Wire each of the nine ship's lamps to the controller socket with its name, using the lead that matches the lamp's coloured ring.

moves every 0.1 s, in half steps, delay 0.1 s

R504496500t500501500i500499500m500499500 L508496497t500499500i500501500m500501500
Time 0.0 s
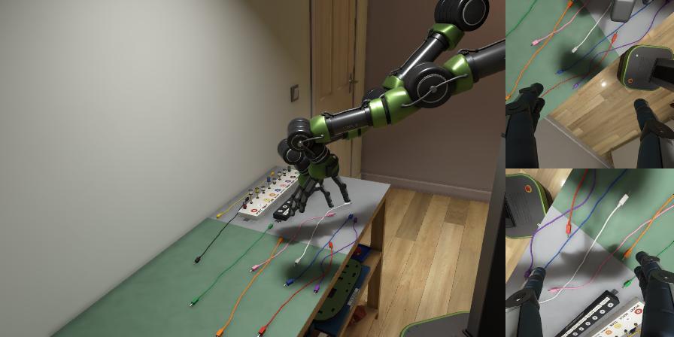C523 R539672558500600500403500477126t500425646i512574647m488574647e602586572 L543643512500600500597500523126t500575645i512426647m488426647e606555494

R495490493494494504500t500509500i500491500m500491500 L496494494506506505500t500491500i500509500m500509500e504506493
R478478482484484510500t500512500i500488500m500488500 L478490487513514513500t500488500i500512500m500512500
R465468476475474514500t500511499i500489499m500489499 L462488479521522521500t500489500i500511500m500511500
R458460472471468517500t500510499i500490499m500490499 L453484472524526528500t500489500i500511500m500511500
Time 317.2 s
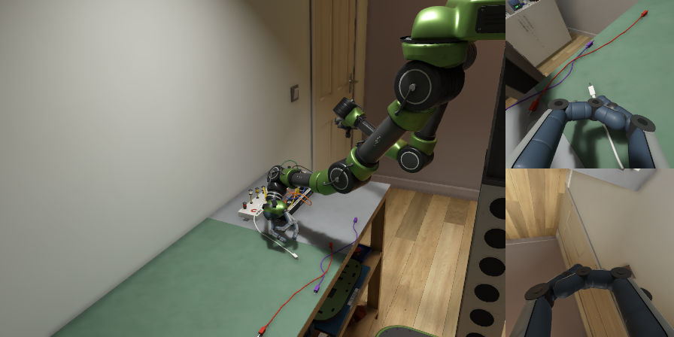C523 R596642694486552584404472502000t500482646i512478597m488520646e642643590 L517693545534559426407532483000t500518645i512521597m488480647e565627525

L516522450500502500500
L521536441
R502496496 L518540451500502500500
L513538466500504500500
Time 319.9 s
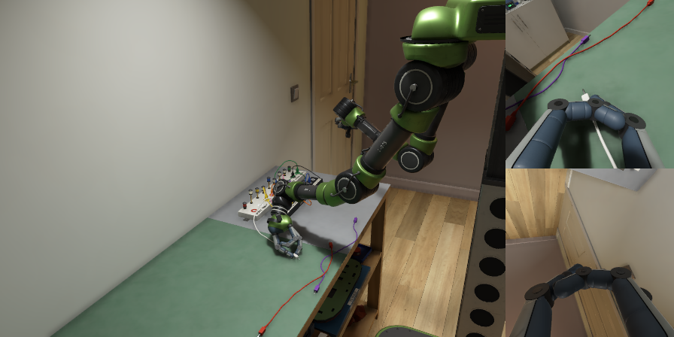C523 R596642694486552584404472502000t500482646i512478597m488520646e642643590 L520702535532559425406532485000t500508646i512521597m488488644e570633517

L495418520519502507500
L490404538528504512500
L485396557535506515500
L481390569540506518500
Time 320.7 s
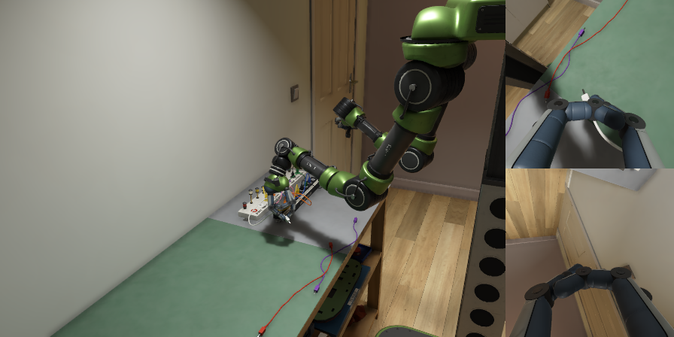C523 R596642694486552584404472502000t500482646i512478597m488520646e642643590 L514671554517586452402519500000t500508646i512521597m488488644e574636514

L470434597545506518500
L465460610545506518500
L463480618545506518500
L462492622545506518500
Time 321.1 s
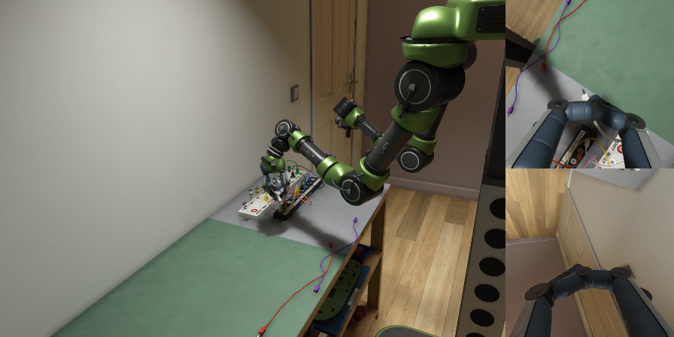C523 R596642694486552584404472502000t500482646i512478597m488520646e642643590 L508663572506597475401508507000t500508646i512521597m488488644e572633518

L463498623545506518500
L463500623545506518500
L463500623547506519500
L463500623546506521500
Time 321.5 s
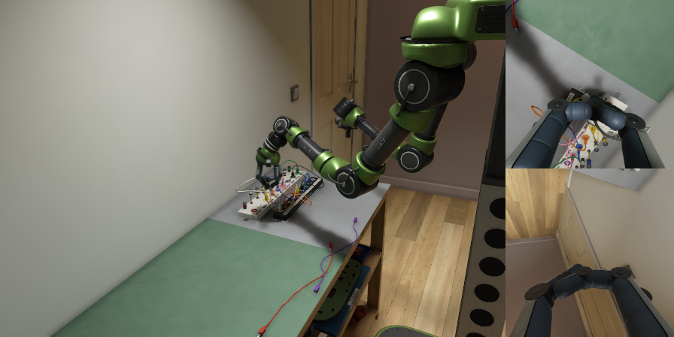C523 R596642694486552584404472502000t500482646i512478597m488520646e642643590 L502662593496600499401496511000t500508646i512521597m488488644e570630523

L462502622546506521500
L462510620547506519500
L465522610545508518500
L477554578545508518500
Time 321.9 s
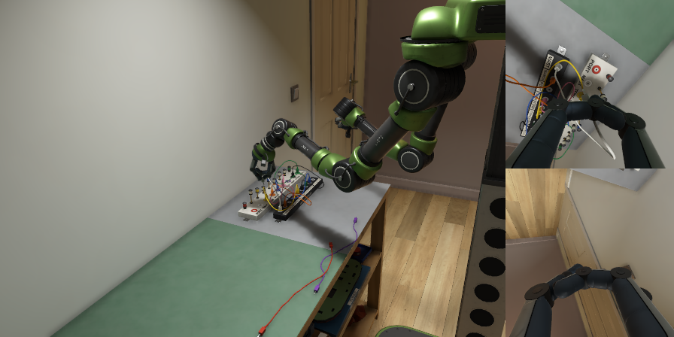C523 R596642694486552584404472502000t500482646i512478597m488520646e642643590 L495664614486596524402482512000t500508646i512521597m488488644e568627527

L487586540544506520500
L497600510544506520500
L503596495540506518500
L506580492530506511500
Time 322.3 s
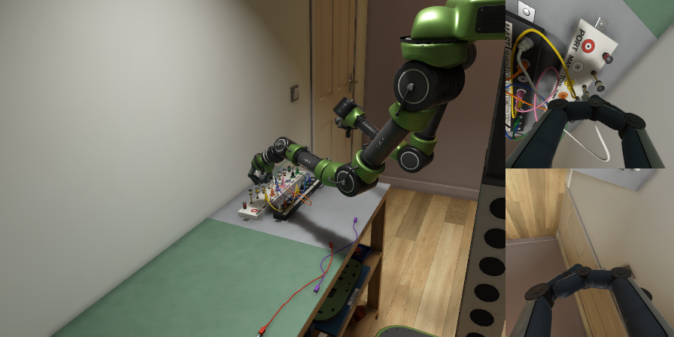C523 R596642694486552584404472502000t500482646i512478597m488520646e642643590 L493677620477586546405470509000t500508646i512521597m488488644e572631521

L505562494519504507500
L503538495
L502520496
hold
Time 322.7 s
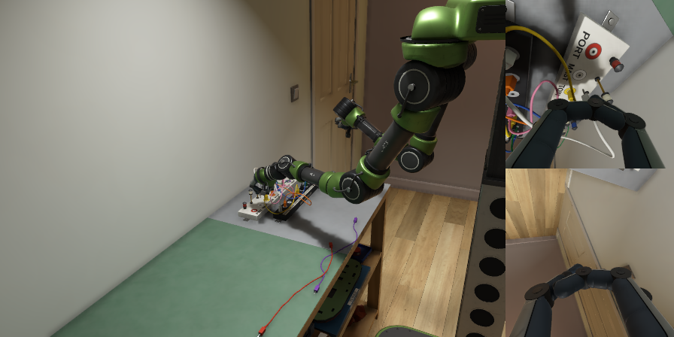C523 R596642694486552584404472502000t500482646i512478597m488520646e642643590 L493685620475581554406466508000t500508646i512521597m488488644e573633518

hold
hold
hold
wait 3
L499508497
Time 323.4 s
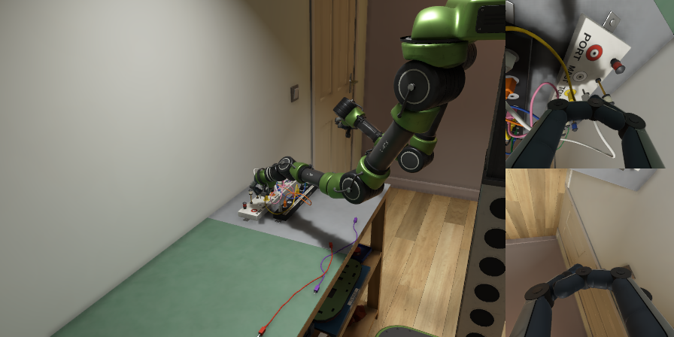C523 R596642694486552584404472502000t500482646i512478597m488520646e642643590 L493686620475581554406466508000t500508646i512521597m488488644e573633518

L497518496
L497528496
L497528496
L499520497
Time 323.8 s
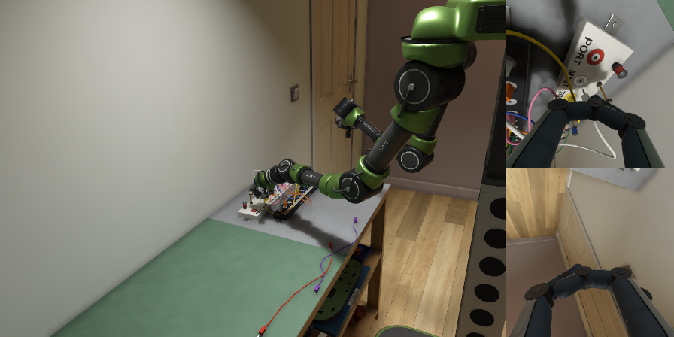C523 R596642694486552584404472502000t500482646i512478597m488520646e642643590 L493689620475581554406466508000t500508646i512521597m488488644e572633519

hold
hold
hold
hold
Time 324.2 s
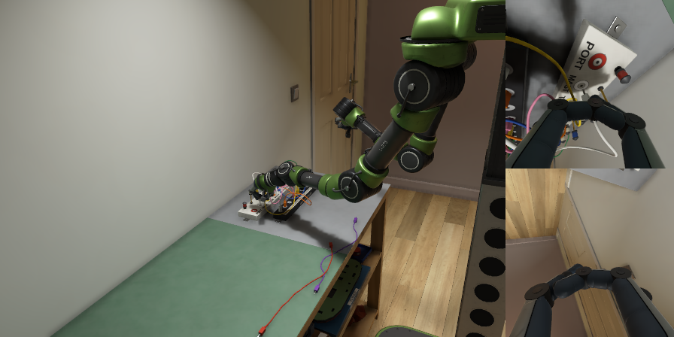C523 R596642694486552584404472502000t500482646i512478597m488520646e642643590 L493691620475581554406466508000t500508646i512521597m488488644e572633519

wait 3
L502504496
L502510496502500501500
L503512499
L501510503
L499506506
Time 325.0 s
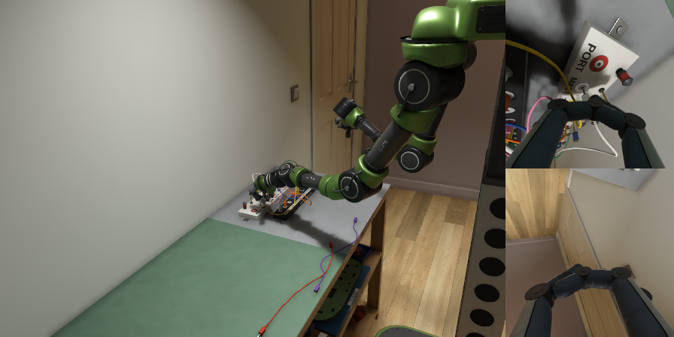C523 R596642694486552584404472502000t500482646i512478597m488520646e642643590 L493693620475580554406466508000t500508646i512521597m488488644e572632520

L499506506
L501506503
L501508498
L502512496
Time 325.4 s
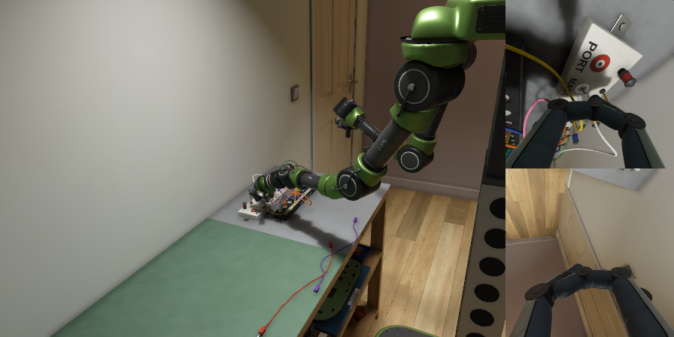C523 R596642694486552584404472502000t500482646i512478597m488520646e642643590 L493694621475580554406466508000t500508646i512521597m488488644e571631521

L502512496
L502512496
hold
hold
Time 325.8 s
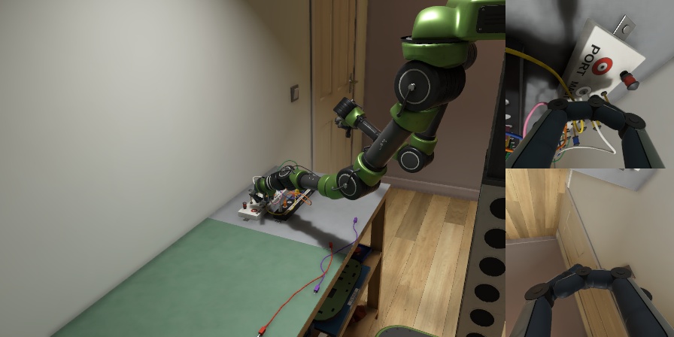C523 R596642694486552584404472502000t500482646i512478597m488520646e642643590 L493695621475580554407465508000t500508646i512521597m488488644e571631521

hold
L500510496
L499514497
L502518496
L502522496
